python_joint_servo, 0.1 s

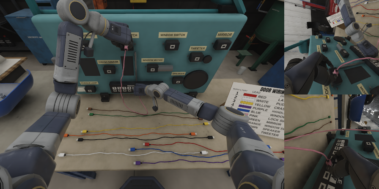R joints 20 62 -87 64 64 -24 -64, 659 17 132, 74 0 -67, -2 100 -3, 1, tips 19 38 123, 16 63 125, 7 45 63, -10 43 56, -22 42 51. L joints 12 75 -22 75 57 -91 -72, 634 81 462, 69 -2 -73, 4 100 1, 11, tips 15 -29 124, 15 -65 126, 6 -44 74, -10 -40 66, -21 -40 59. Torso joints 591. Base. Head 0 48. Camera 112 1 710, 67 0 -75, 0 -100 0
right.servo_j([0.355, 1.076, -1.524, 1.121, 1.111, -0.413, -1.112])
right.gripper.move(0.001)
right.move_thumb(0.019, 0.038, 0.123)
right.move_index(0.016, 0.063, 0.125)
right.move_middle(0.007, 0.045, 0.063)
right.move_ring(-0.010, 0.043, 0.056)
right.move_little(-0.022, 0.042, 0.051)
left.servo_j([0.218, 1.310, -0.389, 1.313, 0.995, -1.594, -1.265])
left.gripper.move(0.011)
left.move_thumb(0.015, -0.029, 0.124)
left.move_index(0.015, -0.065, 0.126)
left.move_middle(0.006, -0.044, 0.074)
left.move_ring(-0.010, -0.040, 0.066)
left.move_little(-0.021, -0.040, 0.059)
torso.move(0.591)
base.move(0.000, 0.000, 0.000)
head.move(0.001, 0.838)

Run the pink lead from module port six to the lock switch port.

right.servo_j([0.341, 1.111, -1.543, 1.125, 1.057, -0.446, -1.038])
right.gripper.move(0.000)
right.move_thumb(0.021, 0.063, 0.111)
right.move_index(0.021, 0.035, 0.112)
right.move_ring(-0.011, 0.042, 0.057)
right.move_little(-0.022, 0.042, 0.052)
left.servo_j([0.217, 1.313, -0.389, 1.312, 0.995, -1.595, -1.264])
left.move_index(0.016, -0.065, 0.126)
left.move_middle(0.007, -0.044, 0.073)
left.move_ring(-0.010, -0.041, 0.066)
left.move_little(-0.022, -0.040, 0.059)
head.move(0.004, 0.837)
